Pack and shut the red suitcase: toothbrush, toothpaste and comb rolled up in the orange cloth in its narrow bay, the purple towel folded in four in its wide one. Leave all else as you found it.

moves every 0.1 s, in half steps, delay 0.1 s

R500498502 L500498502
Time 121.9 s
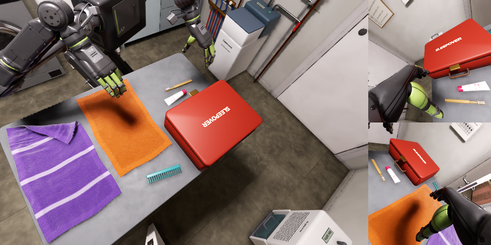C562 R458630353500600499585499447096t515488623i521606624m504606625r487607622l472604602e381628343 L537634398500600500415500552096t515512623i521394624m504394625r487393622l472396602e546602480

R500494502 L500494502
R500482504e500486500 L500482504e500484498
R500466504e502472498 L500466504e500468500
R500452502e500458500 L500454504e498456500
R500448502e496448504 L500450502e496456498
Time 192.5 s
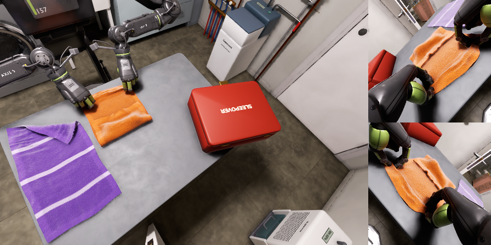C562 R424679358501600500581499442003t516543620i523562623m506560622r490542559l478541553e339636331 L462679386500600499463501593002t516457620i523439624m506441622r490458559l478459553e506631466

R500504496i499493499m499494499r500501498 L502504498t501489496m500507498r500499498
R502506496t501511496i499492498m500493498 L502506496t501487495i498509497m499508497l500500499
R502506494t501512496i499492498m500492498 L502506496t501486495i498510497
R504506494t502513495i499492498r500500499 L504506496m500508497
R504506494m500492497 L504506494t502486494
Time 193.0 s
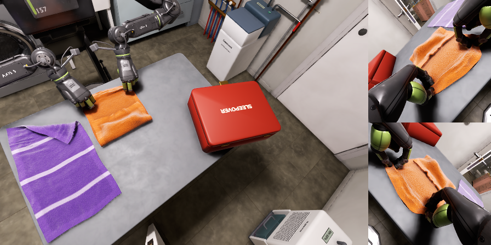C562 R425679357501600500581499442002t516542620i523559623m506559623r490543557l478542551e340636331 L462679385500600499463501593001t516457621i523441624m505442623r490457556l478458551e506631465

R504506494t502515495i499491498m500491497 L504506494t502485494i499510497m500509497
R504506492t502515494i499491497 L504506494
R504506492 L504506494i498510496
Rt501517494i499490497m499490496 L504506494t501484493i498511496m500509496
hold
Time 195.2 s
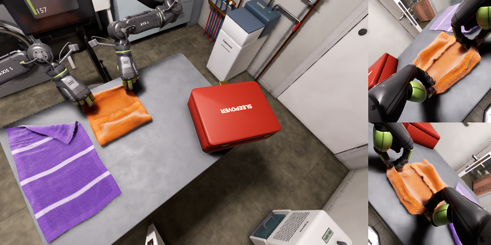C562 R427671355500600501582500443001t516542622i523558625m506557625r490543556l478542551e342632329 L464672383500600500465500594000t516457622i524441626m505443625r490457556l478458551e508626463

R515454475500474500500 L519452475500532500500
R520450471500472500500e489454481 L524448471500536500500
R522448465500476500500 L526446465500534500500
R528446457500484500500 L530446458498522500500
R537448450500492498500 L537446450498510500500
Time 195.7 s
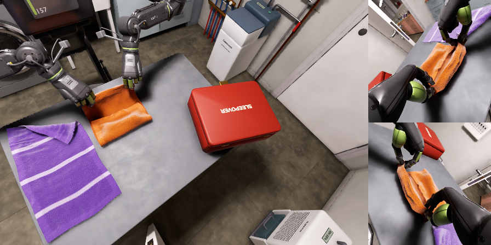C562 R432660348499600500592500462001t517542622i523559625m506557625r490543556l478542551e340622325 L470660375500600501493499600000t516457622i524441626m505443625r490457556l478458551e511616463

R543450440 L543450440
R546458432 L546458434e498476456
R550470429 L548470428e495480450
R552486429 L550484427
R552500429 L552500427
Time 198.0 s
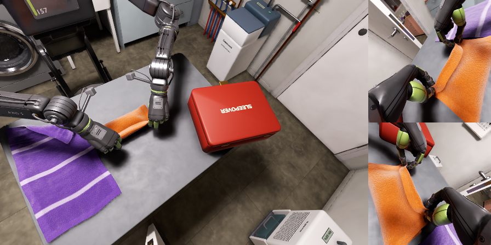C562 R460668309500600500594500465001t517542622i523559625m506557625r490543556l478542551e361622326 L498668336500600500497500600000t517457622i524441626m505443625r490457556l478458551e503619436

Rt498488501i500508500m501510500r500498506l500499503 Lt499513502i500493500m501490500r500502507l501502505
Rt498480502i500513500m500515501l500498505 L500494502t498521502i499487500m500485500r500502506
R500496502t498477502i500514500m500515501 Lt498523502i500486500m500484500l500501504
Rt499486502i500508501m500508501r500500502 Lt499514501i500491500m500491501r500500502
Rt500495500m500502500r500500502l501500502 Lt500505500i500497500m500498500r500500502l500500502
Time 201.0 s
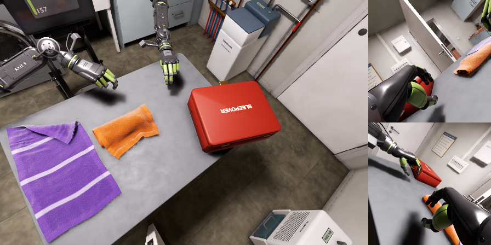C562 R449661371540591488587458475037t515521625i524572626m506573625r490540566l478540559e348645336 L510665389518569430485572567036t515479625i524427625m506428625r490459566l478461560e488637511

L541518564476492495500
L529514552482494495500
L517504527488496497500
R498500498 L508500508
hold
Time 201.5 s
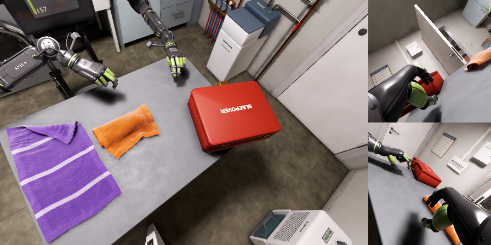C562 R448661371541591488587458475037t515521625i524572626m506573625r490540566l478540559e348645337 L518668401523556420484583554036t515479625i524427625m506428625r490459566l478461560e464656514

hold
hold
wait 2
L496496496
hold
R496500500
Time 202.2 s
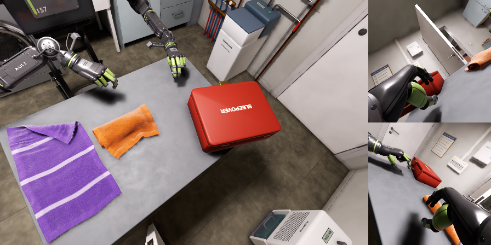C562 R448661371541591488587458475037t515521625i524572626m506573625r490540566l478540559e348645337 L518668401523556420484583554036t515479625i524427625m506428625r490459566l478461560e464656513

hold
hold
R498498500
B503504500
B509514500
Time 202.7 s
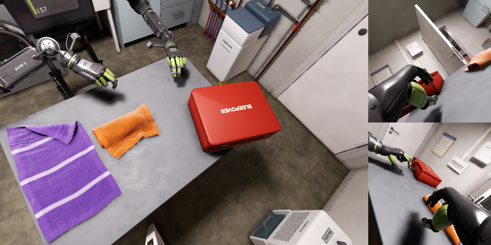C562 R448661371541591488587458475037t515521625i524572626m506573625r490540566l478540559e348645337 L518668400523556420484583554036t515479625i524427625m506428625r490459566l478461560e464656513

B516526500
B523536500
B529544500
B533551500
B533552500
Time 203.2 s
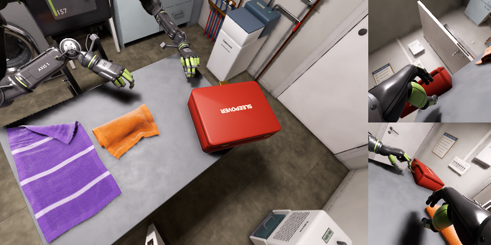C562 R469661373541591488587458475037t515521625i524572626m506573625r490540566l478540559e366645338 L539668403523556420484583554036t515479625i524427625m506428625r490459566l478461560e481656515

B534552499
B531548499
B528544500
B523536500
B517526500
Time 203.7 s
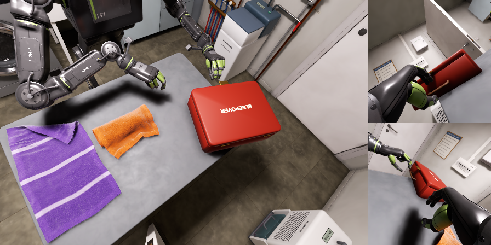C562 R500661376540591488587458475037t515521625i524572626m506573625r490540566l478540559e397645342 L570668405523556420484583554036t515479625i524427625m506428625r490459566l478461560e513656518

B509515500
hold
hold
hold
hold
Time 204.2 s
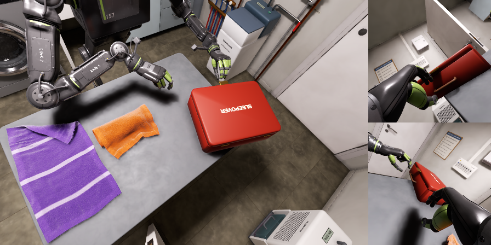C562 R505661377541591488587457475037t515521625i524572626m506573625r490540566l478540559e405645343 L575667406523556420485583554036t515479625i524427625m506428625r490459566l478461560e522656519

hold
hold
hold
hold
hold
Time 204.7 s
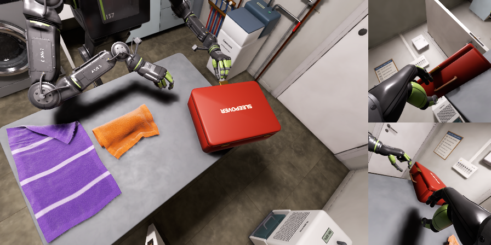C562 R506661377540591488587458475037t515521625i524572626m506573625r490540566l478540559e406645343 L576668406523556420484583554036t515479625i524427625m506428625r490459566l478461560e522656519

L498500492t500497500i500501500
L499506484t501489498i500505499m500504499r500500499l501500499
L499510474t500496500i500502500m500501500r500501500l501500500
L500514466t501488497i499507499m500506499r500500498l500500498
L502514464500502498500t499500500i500501500m500501500r500500501l500500501
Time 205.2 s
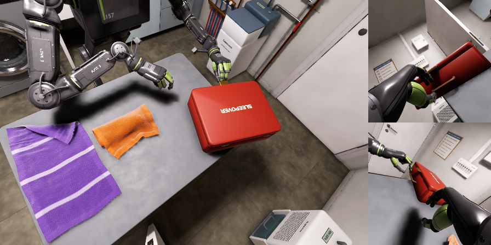C562 R506661377541591488587458475037t515521625i524572626m506573625r490540566l478540559e405645343 L576670402523556420484583554027t516472624i524430625m506430625r490460565l479461559e523657516

L502512468t500491498i500505499m500505499r500500499l500500499
L501510474t499507502i501499501m500499501r500500501l500500501
L501506480
L501504486m500498501r500500501
L500502492i500499500
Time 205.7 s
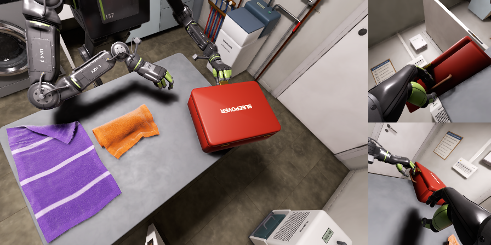C562 R506661377541591488587458475037t515521625i524572626m506573625r490540566l478540559e405645343 L577673394523556420485583554026t515473624i524432626m506432625r490460566l478461559e525661509

L500500496
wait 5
L498498502
hold
hold
hold
Lt500493500i500505500m500505500
hold
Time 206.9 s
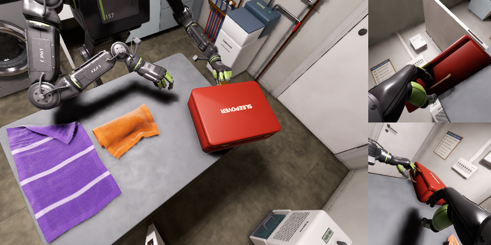C562 R506661377541591488587458475037t515521625i524572626m506573625r490540566l478540559e405645343 L578674394523556420485583554028t515475625i524432625m506432625r490460566l478461559e525661508

Li500505500m500505500
Lt500494500i500506500m500505500
Lt500495500i500505500m500505500
Lt500495500i500506500m500505500
Lt500494500i500506500m500505500
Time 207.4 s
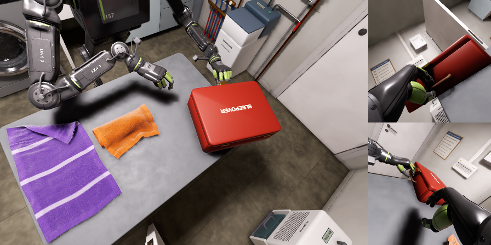C562 R506661377541591488587458475037t515521625i524572626m506573625r490540566l478540559e405645343 L578674394523556420485583554011t515466625i524440626m506439625r490460566l478461559e525661508

Lt500496500i500501500m500505500
Lt501491497i499505498m500503498
Lt503477490i497511495m499509495r500500498l501500498
Lt505465481i496518492m499516490r500500497
Lt505463479i496520491m499518490l501500497
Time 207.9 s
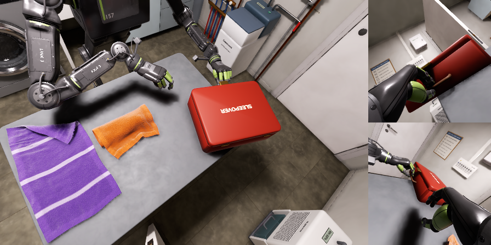C562 R506661377541591488587458475037t515521625i524572626m506573625r490540566l478540559e405645343 L578674394523556420485583554005t515462624i524442626m506442625r490460565l479461558e525661508

L498496502i496521491r500500497
Lt505464480r500500497l501500498
Ll501500498
L496496502500500500500r500500497l500500498
hold
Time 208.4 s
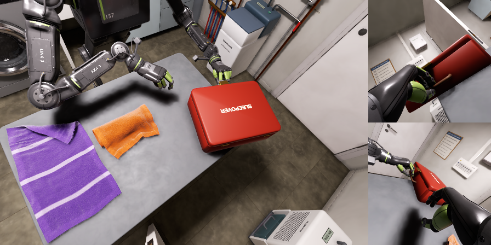C562 R506661377541591488587458475037t515521625i524572626m506573625r490540566l478540559e405645343 L578674394523556420485583554004t515462624i527444626m502443625r490460561l479461555e525661508

L494498500500498500500r500499497l500500498
L486498499500496500500
L472498497500494500500
L458498492500490500500t504463479i493520490m503517490r500499498l500499499
L450498491500488500500
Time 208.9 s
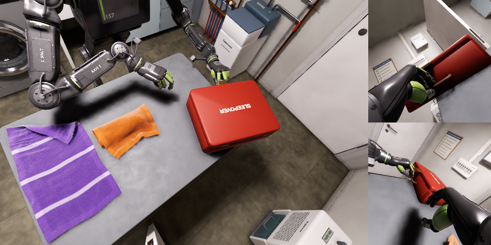C562 R506661377540591488587458475037t515521625i524572626m506573625r490540566l478540559e405645343 L574674393525556421483583553004t515462624i527444626m502443625r490459558l479461553e523662509

L446498491500486500500
L446498489500486500500t504463480m496515492r499499499l500499499
L449498487500488498500
L451498487500488500500
L451498485500486500500t507463480m501517491r500499499l500499499
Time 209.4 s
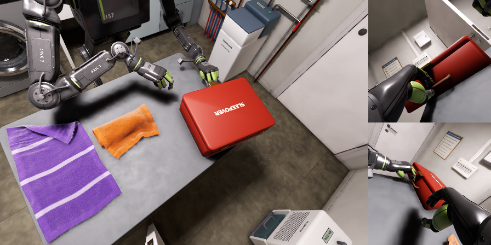C562 R506661377541591488587458475037t515521625i524572626m506573625r490540566l478540559e405645343 L562674390535556425477583551004t512462624i522443625m503443625r490458556l478459551e511667508

L453498486500486500500
L451498483500488500500
L453498484500488500500m505518490
L453500482500488500500
L455500482500486500500
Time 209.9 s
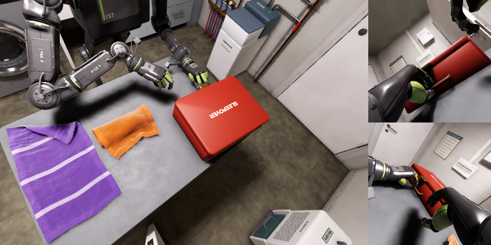C562 R506661377541591488587458475037t515521625i524572626m506573625r490540566l478540559e405645343 L550674386544556430470583548004t513462624i522443625m502443624r490457555l478458551e494672502

L455500480500486500500m502517491e412506455
L461500482500488500500e424500460
L473498487500492500500e446498469
L484498493500496500500m504518490e469498482
Le488498493
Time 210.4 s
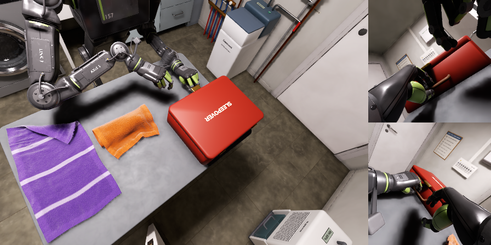C562 R505661377541591488587458475037t515521625i524572626m506573625r490540566l478540559e405645343 L540674382551556435466583544004t512462624i522443625m500444624r490457555l478458551e474673491

hold
Lt505463480m500516491
hold
Lm497514493
L500500500
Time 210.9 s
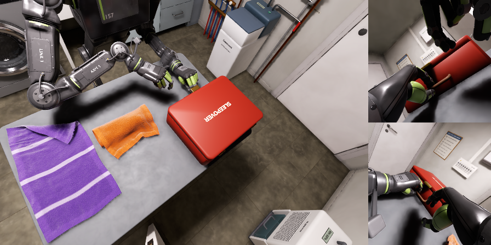C562 R505661377541591488587458475037t515521625i524572626m506573625r490540566l478540559e405645343 L540673382552556435466583544004t514462624i523443625m510444624r490457555l478458551e472673490

hold
L502500502m500516491
hold
L502500502
Lm495514493
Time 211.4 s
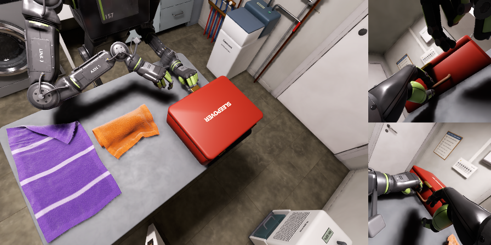C562 R505661377541591488587458475037t515521625i524572626m506573625r490540566l478540559e405645343 L540674382552556435466583544004t514462624i523443625m510443625r490457555l478458551e472673490

Rt500505500i500495500m500495500 Lt504471486i498516493m496512494
L500500502500500500500t501490496i499505498m499504498
Rt500501500i500499500m500499500 Lt501501500i500499500m503500500e504500504
Rt500507498i500496499m500497499r500500499 L498500502t500503500i499497500m502497500e508500506
Rt500501500i500499500m500499500r500501500 L498500502t500505500i499496500m502496499e510500509
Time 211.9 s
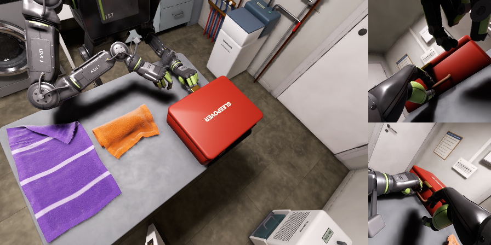C562 R505661377541591488587458475029t515525625i524569626m506569625r490540566l478540559e405645343 L540674382552556435466583544007t514463624i523441626m510442625r490457555l478458551e472673490

L498500504t500518500i500484499m501484499r500501504l501502504e508500508
L498498504t501518500i500482499m499483499l500501503e508500508
L496496506t501514500i501487500m497487501r500502507l501502506e507500510
L493492510t501505500i500496500m497496501r500501503e507498516
Rr500499500 L487486517m497499501l500500503e511496527
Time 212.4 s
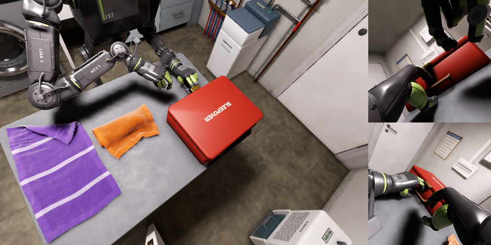C562 R505661377541591488587458475027t515526624i524567626m506568625r490541566l478540559e405645343 L539674383551556435466583544043t515482624i523424625m508424625r490459561l478460555e474673493

L483482523i500501500m498501500r500500502l500500502e516492537
R504498498 L479476527e522490543
R508498496 L479468525e538490544
R510496493 L485460513506510504500r500500502l501500501e592494545
R513496489 L492454502512522509500r500500502e648490536
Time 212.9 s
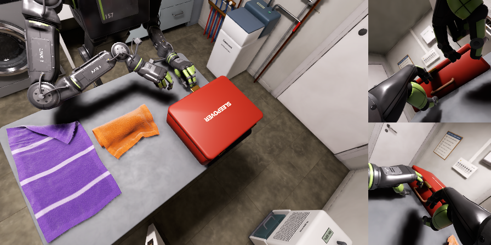C562 R506661376541591488587458475027t515526625i524567626m506568625r490540566l478540559e406645342 L534667389551556435465583544042t515482624i523425625m506425625r490459563l478460558e480671502

R515496489500498500500 L499448490518530509500r500500502
R512498493 L503446482519532511500l500501501
L503450480518528509500
R500498498 L503458482512520507500
L501472488506512504500
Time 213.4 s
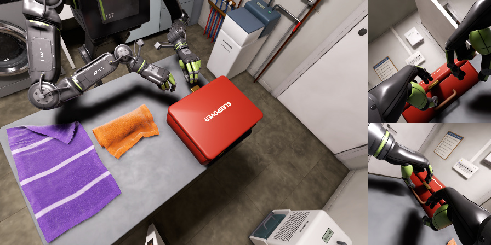C562 R509661374541591489587458475027t515526625i524567626m506568625r490540566l478540559e407643342 L534655385530569434473572564042t515482624i523425625m506425625r490459566l479461560e522664504

L500484494
L500492498
hold
hold
R506500500498500494500t500505500i500494500m500495500 L500500500498500500500
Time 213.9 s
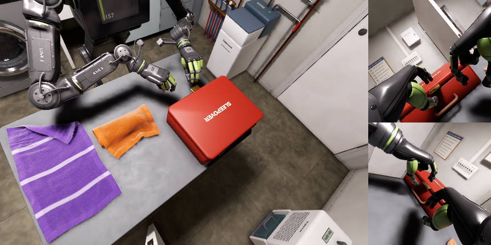C562 R509661374541591489587458475027t515526625i524567626m506568625r490540566l478540559e407643341 L535652384526571434474571566042t515482624i523425625m506425625r490459566l478461560e530661502

R518504499497502488500 L502500498494502498500
R532508498495502482500t500505500i500494500m500495500 L506502494490504495500
R542510496493500476500t500505500i500493500m500495500 L510506493488504495500
R548514497491500472500t500505500i500494500m500495500 L511506491486504495500
R548514497491502472500t500505500i500493500m500495500 L511506491486504495500
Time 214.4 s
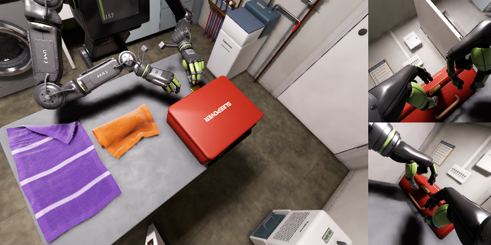C562 R517663373554583485580444477013t515532625i524559626m506561625r490540566l478540559e407648345 L537653382527565429477576561042t515482624i523425625m506425625r490459566l479461560e528662503

R546512496493502474500t500505500i500493500m500495500 L511506489486506495500
R542510496493500478500t500505500m500495500e512528531 L513504489488504495500
R534510496497500486500t500505500i500496499m500495500e515516519 L513502487494502498500
R526510495t500505500m500495500 L513500483
R518512497t500505499i499497499m500497499 L513498481
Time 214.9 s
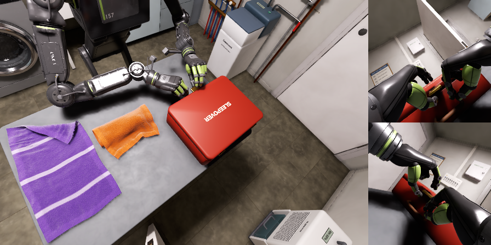C562 R529666371568571480568429480000t515539625i524550626m506553626r490540566l478540559e410657354 L540655378526558423482582555042t515482624i523425625m506425625r490459566l479461560e524664503

R512514497t502519492i497491496m499492495r500501498l500500499 L511498485
R506516500t504533483i495483492m499485491r500500497l501500497 L509498488
R502516502t503526487i496487493m499489493 L505498490
R500512500t503515493i498491496m500494497r500500497l501501497 L502498494
R498510500t501504498i500496499m501499500r500500497l501500498 L500498496
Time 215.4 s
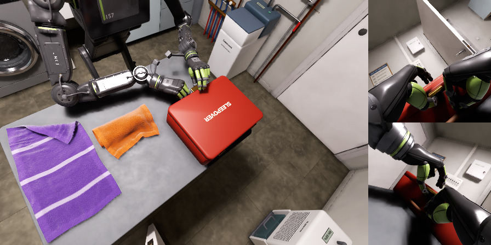C562 R532670371568571480568429480000t514547622i521551625m504549623r490540563l479540557e413659356 L543655374526558423482582555042t515482624i523425625m506425625r490459566l479461560e527664499

Rt503517491i499487495m500492496l500500498 L500496498
Rt506531480i494479489m499484489r500500497l500500498 L500492498
Rt507535477i493477488m499481488l500500498 L500486500
Rt507532479i493477488m500483489r500500497l500501498 L498480500
Rt505527483i493480490m499486491r499501498l500501498 L498472500
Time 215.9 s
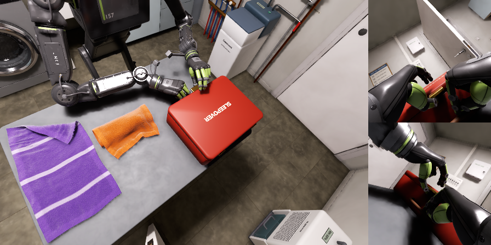C562 R532671371568571480567429480000t515550621i524549625m506549623r491540559l479540553e412659357 L544654374526558423482582555046t515485625i523425625m506425625r490459566l479461560e528664498

Rt504523487i493482492m499488493 L498466500t499494500
Rt503518490i494485493m499490495r499502500 L498462502t500489499e528484493
Rt502514493i495487494m499492496l500500501 L498460502t500484499e530484492
Rt501509496i495491496m500495498r500501501 L498472500502498500500t500493499e526486491
Rt500504499i495493498m500497499r500500502l500499502 L500474498t500497500
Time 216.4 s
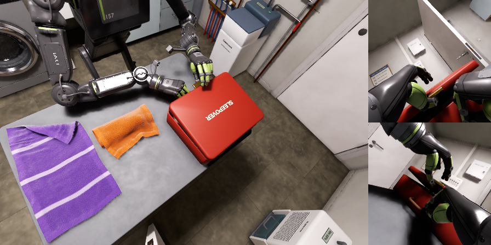C562 R533671371568570480567429480000t516549621i526548625m505549624r490542558l478541552e412659357 L544646374526557422482582554041t515481624i523425625m506425625r490459566l479461560e533661497

Rt500499501i497495498m501500500r500499503l501499502 L500478500
Rl501499503 L498484500
Rr500500502 L498490500t500499500
Rm500498499r500500502
Rl500500501 Lt500499500
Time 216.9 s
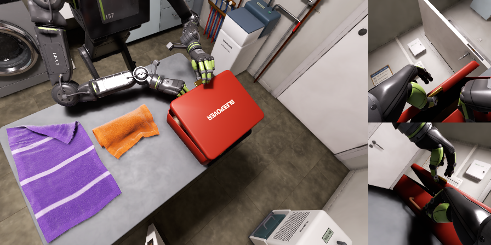C562 R533671371568570480567429480000t516549622i525549625m506550625r490541562l479540556e412659357 L544642373527557423482582554041t515481624i523425625m506425625r490459566l479461560e537659495

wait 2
Lt500499500
Lt501500500
L496496500
hold
Lt500499500
Lt500499500
hold
R496502502t500495502i499499500m500503501l501500501 L498490498
R492496504t499472506i502519504m501522505r500500502 L502476494502498500500
R486486505t499448503i502545502m501542504l500500502 L507454488504498502500
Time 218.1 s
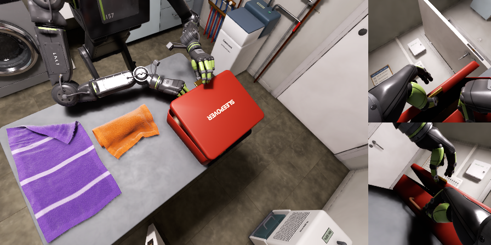C562 R533671371568570480567429480000t516549622i525549625m506550625r490541563l479540557e412659357 L544641373527557423482582554043t515482624i523425625m506425625r490459566l479461560e538659494

R478474507t499441500i500550499m500552500r500499503 L513430481506498502500
R466476506500500506500t501438494i497538496m499548495r500500502l500500502 L517414473510498503500
R456472506501500510500t501470494i496522495m498536492r500499501e481476471 L522406467512496503500t499498500
R442474497505502516500t500492498m499516495e474468465 L526404461510496503500
R429480484509506520500t500503501m500499500l500499500e462464464 L528406457510498505500
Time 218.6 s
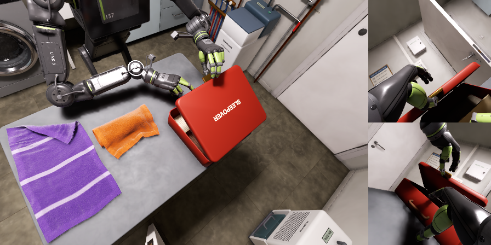C562 R526665373566573480570432479096t516484622i525600626m506609624r490540566l479540559e409656353 L549623367528563427478578559043t515483625i523425625m506425625r490459566l479461560e552649480

R420486466511510521500m501492503e450460465 L530410454510498505500
R416492452511514521500t500503501e440454465 L537414448508496502500
R419494444511514521500m500496502 L541422444506496502500
R419492440511514521500 L545426438506496502500t501497499
R421494440511514521500m500499500 L547436436
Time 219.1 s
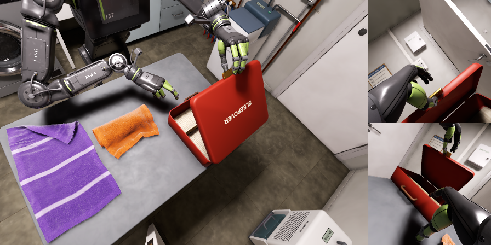C562 R505662363549585482578448466096t515488623i523603625m506607625r490540566l478539559e395645344 L559601354527570434474572565043t514482625i523425625m506425625r490459566l479461560e561632458

R421494440511514521500 L551442435502498500500
R421494442513514521500 L554448433
R421494440511514521500 L556454429t500499500
R421496440511514521500e434424495 L556464429
R421496440511514521500e436424501 L556472431494498498500
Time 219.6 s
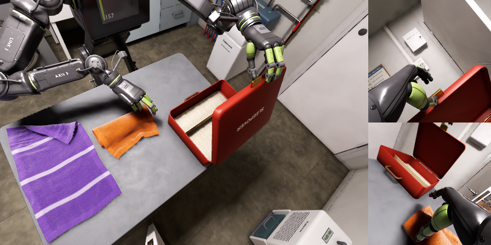C562 R483661346530594487581467451096t515488623i523603625m506606625r490540566l478539559e376629340 L574587335527572436472569567041t515481624i523425625m506425625r490459566l479461560e560617441

R421494440511514521500e441436511 L551478437490498495500
R421494440511514521500 L549486442488500495500t500500501
R423496442511512521500 L545492450488500495500
R425496442511512521500 L538496458490498495500t500501500
R435494450509512518500 L532498466490498495500
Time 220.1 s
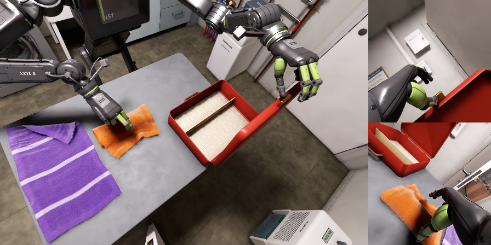C562 R461661330511599495578488439096t515488623i523603625m506606625r490540566l478539559e360612343 L587582318529567432474574562041t515481625i523425625m506425625r490459566l479461560e555608429

R452496465507510512500 L528500471490500495500
R471498480504506508500 L521500479492500498500
R488498493502502504500 L517500487
L508498494
L504498500498500498500
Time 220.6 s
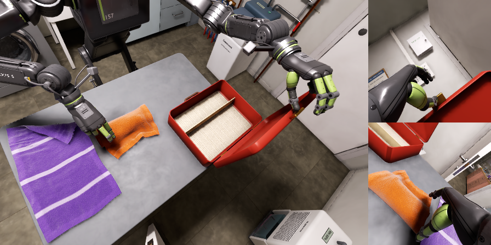C562 R449660321500600500574500433096t515488623i523604625m506606625r490540566l478539559e355607346 L594582310531562428475578557042t515481624i523425625m506425625r490459566l479461560e552604423

hold
hold
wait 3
R502496504 L502498506
hold
R502496504
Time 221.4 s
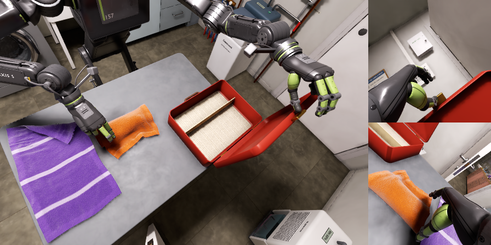C562 R449660321500600500574500433096t515488623i523604625m506606625r490540566l478539559e355607346 L594582309531562428476579557042t515481624i523425625m506425625r490459566l479461560e551603423

hold
hold
L489498517t500507500i500494500m500494500
L478498531t500518500i500482500m500482500
L465498550t500528499i500475500m500471500
